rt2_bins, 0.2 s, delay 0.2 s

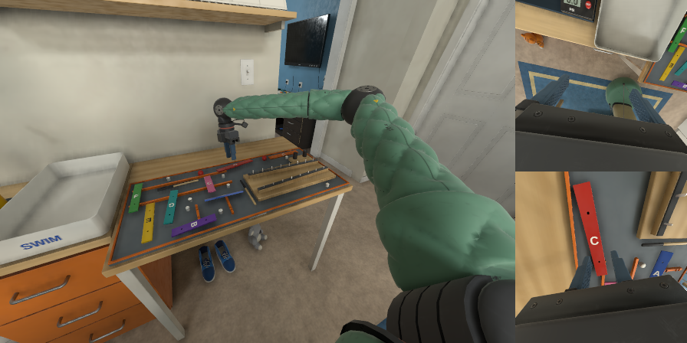R 833 -205 835, -19 0 -98, -95 -27 18, 36. L 591 484 1071, 0 0 -100, 0 -100 0, 110. Base. Head -24 34. Camera 142 -34 1226, 76 -34 -56, -40 -92 1

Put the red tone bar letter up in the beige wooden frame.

0 128 128 128 128 129 128 172 128 128 128 128 128 128 0 128 128 128 128 128
